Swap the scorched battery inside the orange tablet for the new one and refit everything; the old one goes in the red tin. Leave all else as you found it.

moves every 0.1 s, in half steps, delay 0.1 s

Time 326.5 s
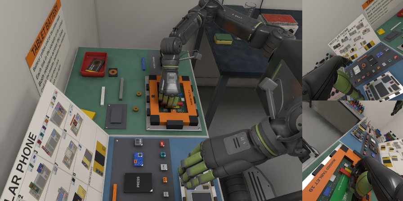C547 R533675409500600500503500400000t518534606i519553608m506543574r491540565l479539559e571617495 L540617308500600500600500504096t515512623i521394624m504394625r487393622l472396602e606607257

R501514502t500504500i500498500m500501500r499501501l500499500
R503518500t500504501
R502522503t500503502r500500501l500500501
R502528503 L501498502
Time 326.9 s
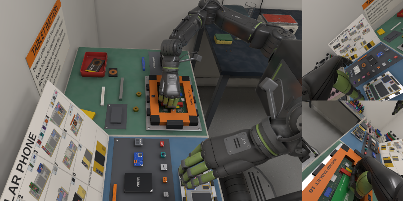C547 R533676409500600499503499400000t517538605i519551606m507544574r490540566l478539560e571619495 L541617308500600500600500504096t515512623i521394624m504394625r487393622l472396602e606607257

R502532503
R502536503
hold
R502534503t500498502i499502502
R502524503t500500501i500500501r500500499l501500499e498500497
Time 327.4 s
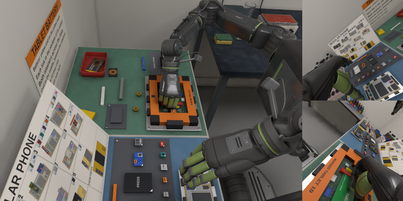C547 R533676409499600499503499400000t517538605i519551606m507544574r490540566l478539560e571619495 L541617308499600500600501504096t515512623i521394624m504394625r487393622l472396602e606607257

R502510503t500502500i500498500m500500497r500500497l501500497
R502496503t501504500i501496500
R502484503t501504499m500500497r500500497l501500497
R501482502t501504499i501496499m500500497r500500497l501500497
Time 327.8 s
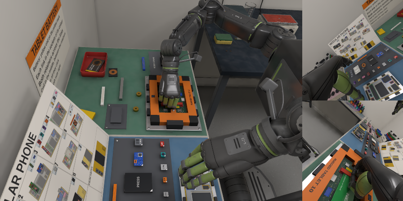C547 R533676409501600500503500400000t518539605i520550606m507544571r490540563l479539557e571617495 L540617308500600500600500504096t515512623i521394624m504394625r487393622l472396602e606606257

Rt500505498i500496498m500500497r500500497
Ri500496498m500500497r500500497l500500498
Rt500506498i500495498m500500497r500501497l500500498
Rt501506498m500500497l500501498
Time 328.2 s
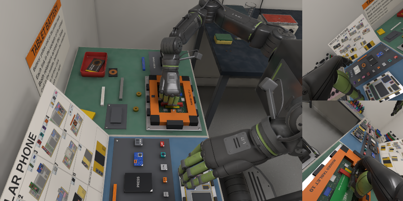C547 R533674409500600500503500400000t517539605i520550607m507544568r490540560l479539554e571617495 L540617308500600500600500504096t515512623i521394624m504394625r487393622l472396602e606606257

Rr500500498l500500498
R501482502t501504498i501498498l500500499
R501460502t501498499i500506499m500500502r500500502l501499503
R482446503500512500500t500493501i498512501m499499508r500500506l500499504
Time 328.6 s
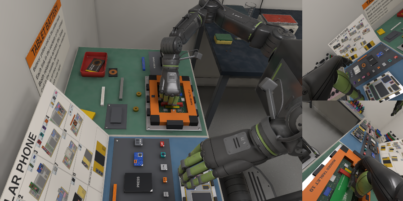C547 R533671409500600500503500400000t517539606i520550607m507544565r490540558l479540552e571616495 L540617308500600500600500504096t515512623i521394624m504394625r487393622l472396602e606606257

R456444509500530500500t500491502i498512501
R428460515498546501500t500493501m500500506l500500502
R406484519498558501500t500497500r500500502l501500502e494474489
R396496520498566501500r500500502e488474481
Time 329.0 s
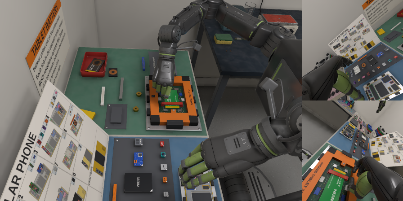C547 R521662411500600499477499403007t517531607i518563608m506543573r490540564l478539557e570610494 L540617308500600500600500504096t515512623i521394624m504394625r487393622l472396602e606606257

R395498521500568503500r500500502l500500502
R395498521501568502500
R396498520500568503500
R396498520500568503500l500500501e469478450
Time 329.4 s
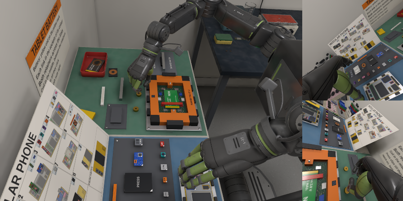C547 R497662415500600499432499426008t517531606i518563608m507544574r490540566l478539559e565607487 L540617308500600500600500504096t515512623i521394624m504394625r487393622l472396602e606607257

R395498521500568503500e466478440
R395500521500568503500e461486427
R396502520500568503500
R418522515502554503500
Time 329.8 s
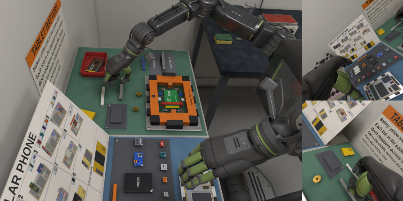C547 R474662420499600499405498469008t517531606i518563608m507544574r490540566l478539560e557604471 L540617308500600500600500504096t515512623i521394624m504394625r487393622l472396602e606607257

R446554512502534503500
R473564508501518502500
R492552503
R501530502
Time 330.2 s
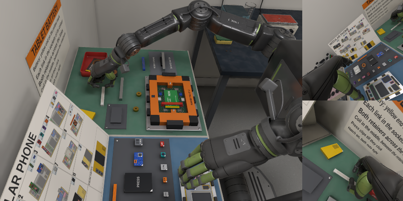C547 R463672421498600500400498492008t517531606i518563608m507544574r490540566l478539560e553611463 L540617308500600500600500504096t515512623i521394624m504394625r487393622l472396602e606606257

hold
hold
hold
hold
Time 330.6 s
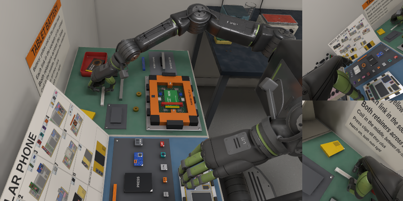C547 R463675421497600500400497492008t517531606i518563608m507544574r490540566l478539560e553611463 L540617308500600500600500504096t515512623i521394624m504394625r487393622l472396602e606606257

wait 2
R502510503
R502522503
R501526502e498512494
R501524502e497510492
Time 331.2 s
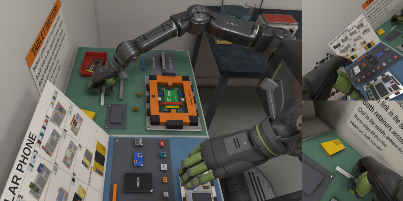C547 R463678421497600500400498492008t517531606i518563608m507544574r490540566l478539560e552613463 L540617308500600500600500504096t515512623i521394624m504394625r487393622l472396602e606606257

R501518502e499510496
R503510500e500506497
R503502500498500501500
R502502503
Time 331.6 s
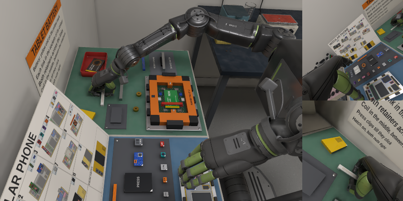C547 R463682421497600500400497492007t517531606i518563608m507544574r490540566l478539560e552614462 L540617308500600500600500504096t515512623i521394624m504394625r487393622l472396602e606606257

R502502503
hold
hold
R502492503
R504484502t500500501
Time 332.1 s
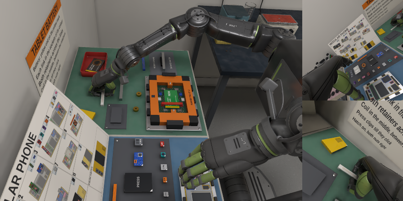C547 R463682421497600500400497492007t517531606i518563608m507544574r490540566l478539560e552614462 L540617308500600500600500504096t515512623i521394624m504394625r487393622l472396602e606606257

hold
R501492502
R501496502
Rt500500499
